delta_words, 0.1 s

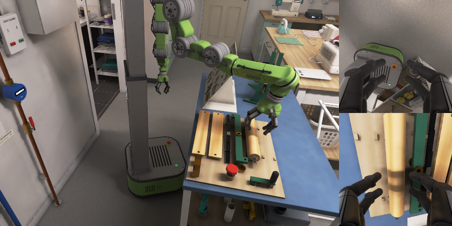R 410 623 814, -17 98 4, -96 -18 21, 55, tips 18 -35 147, 18 36 146, -18 36 146, -18 -36 146. L -30 970 1731, -1 98 -21, 91 10 40, 40, tips 18 28 147, 18 -27 147, -18 -27 147, -18 27 147. Base. Camera 1574, 2 56 83, 100 -3 0

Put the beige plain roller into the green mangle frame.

R left 5 down 26 away 1 tipaway 0 open 1i500500500m500500500r500500500 L right 0 open 1t500500500i500500500m500500500r500500500 B500500500
